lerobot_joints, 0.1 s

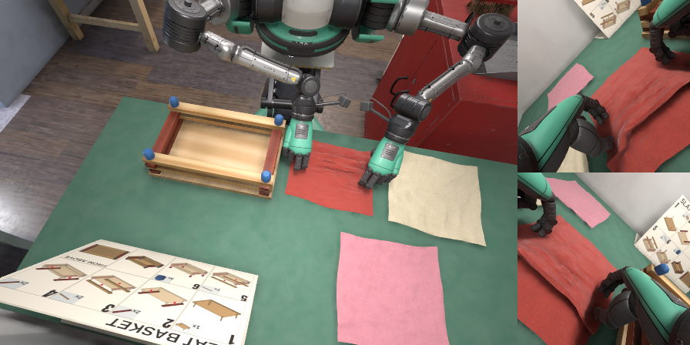R joints 125 21 -111 112 64 -73 100, 514 21 816, -1 0 -100, 100 -4 -1, 26, tips 15 27 125, 24 69 125, 6 68 126, -10 40 67, -21 40 60. L joints 112 70 -100 118 69 -53 35, 550 217 815, 0 0 -100, -94 34 0, 30, tips 15 -26 125, 23 -73 126, 6 -68 126, -10 -40 66, -21 -39 60. Torso joints 132. Base. Camera 950 -67 1511, -48 -4 -88, -10 100 1
{"right_j1.pos": 125.1, "right_j2.pos": 20.6, "right_j3.pos": -111.4, "right_j4.pos": 111.8, "right_j5.pos": 63.8, "right_j6.pos": -73.1, "right_j7.pos": 100.3, "right_grip.pos": 27, "right_thumb_x.pos": 15.1, "right_thumb_y.pos": 27.4, "right_thumb_z.pos": 124.5, "right_index_x.pos": 23.8, "right_index_y.pos": 69.2, "right_index_z.pos": 125.2, "right_middle_x.pos": 6.2, "right_middle_y.pos": 67.6, "right_middle_z.pos": 125.8, "right_ring_x.pos": -9.9, "right_ring_y.pos": 40.3, "right_ring_z.pos": 66.5, "right_little_x.pos": -20.9, "right_little_y.pos": 39.5, "right_little_z.pos": 59.6, "left_j1.pos": 111.9, "left_j2.pos": 70.3, "left_j3.pos": -100.5, "left_j4.pos": 117.7, "left_j5.pos": 69.3, "left_j6.pos": -52.6, "left_j7.pos": 35.0, "left_grip.pos": 31, "left_thumb_x.pos": 15.1, "left_thumb_y.pos": -25.5, "left_thumb_z.pos": 124.8, "left_index_x.pos": 23.3, "left_index_y.pos": -72.9, "left_index_z.pos": 125.6, "left_middle_x.pos": 6.2, "left_middle_y.pos": -68.3, "left_middle_z.pos": 125.5, "left_ring_x.pos": -9.6, "left_ring_y.pos": -40.5, "left_ring_z.pos": 66.2, "left_little_x.pos": -21.2, "left_little_y.pos": -39.4, "left_little_z.pos": 59.7, "t1.pos": 132.1, "forward.pos": 0.0, "left.pos": 0.0, "turn_left.pos": 0.0}

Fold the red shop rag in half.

{"right_j1.pos": 124.9, "right_j2.pos": 20.5, "right_j3.pos": -111.5, "right_j4.pos": 111.7, "right_j5.pos": 64.2, "right_j6.pos": -73.0, "right_j7.pos": 100.2, "right_grip.pos": 23, "right_thumb_x.pos": 15.1, "right_thumb_y.pos": 32.4, "right_thumb_z.pos": 124.5, "right_index_x.pos": 23.8, "right_index_y.pos": 68.8, "right_index_z.pos": 125.1, "right_middle_x.pos": 6.2, "right_middle_y.pos": 66.8, "right_middle_z.pos": 125.7, "right_ring_x.pos": -9.2, "right_ring_y.pos": 40.4, "right_ring_z.pos": 66.1, "right_little_x.pos": -20.7, "right_little_y.pos": 39.5, "right_little_z.pos": 59.6, "left_j1.pos": 111.7, "left_j2.pos": 70.1, "left_j3.pos": -100.8, "left_j4.pos": 117.5, "left_j5.pos": 69.5, "left_j6.pos": -52.8, "left_j7.pos": 34.7, "left_grip.pos": 14, "left_thumb_x.pos": 15.1, "left_thumb_y.pos": -31.5, "left_thumb_z.pos": 124.8, "left_index_x.pos": 23.3, "left_index_y.pos": -71.9, "left_index_z.pos": 125.6, "left_middle_x.pos": 6.2, "left_middle_y.pos": -65.3, "left_middle_z.pos": 125.5, "left_ring_x.pos": -9.8, "left_ring_y.pos": -40.0, "left_ring_z.pos": 65.6, "left_little_x.pos": -20.6, "left_little_y.pos": -39.3, "left_little_z.pos": 59.2, "t1.pos": 131.6, "forward.pos": -0.1, "left.pos": 0.0, "turn_left.pos": 0.0}
